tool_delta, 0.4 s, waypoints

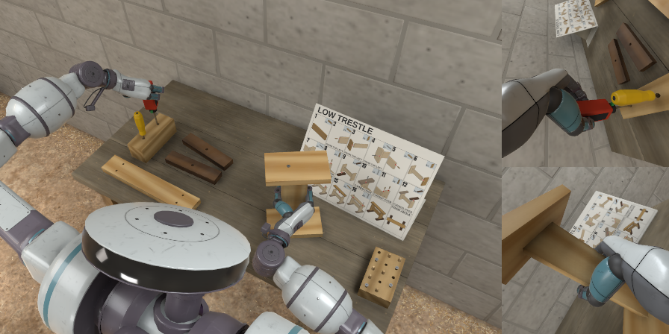R 75 1070 815, -18 1 98, 98 1 18, 25, tips 22 29 150, 30 81 151, 7 66 151. L -406 991 1182, 10 71 70, -98 -4 18, 35, tips 22 -28 153, 29 -84 154, 7 -82 154. Base. Camera 1222, -3 77 64, 100 4 0

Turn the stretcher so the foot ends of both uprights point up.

R500500500500500499485t505544485i499484497m500492497 L524499525500500500485t507447478i500532488m500515493
